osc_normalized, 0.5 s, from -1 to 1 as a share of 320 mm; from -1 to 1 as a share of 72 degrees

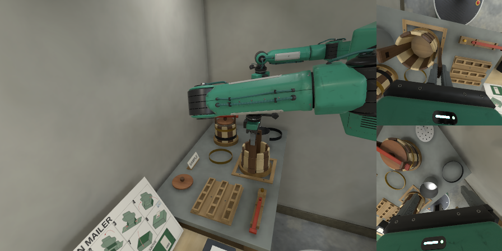R 662 -348 341, 0 -1 -100, -22 -97 1, 110. L 480 27 222, 0 0 -100, -35 94 0, 10. Base. Camera 26 809 770, 69 -58 -44, -68 -72 -11

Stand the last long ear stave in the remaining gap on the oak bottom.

[0.000, 0.000, 0.000, 0.000, 0.000, 0.000, -1.00, 0.012, -0.030, -0.003, -0.006, 0.003, -0.007, 1.00, 0.000, 0.000, 0.000]
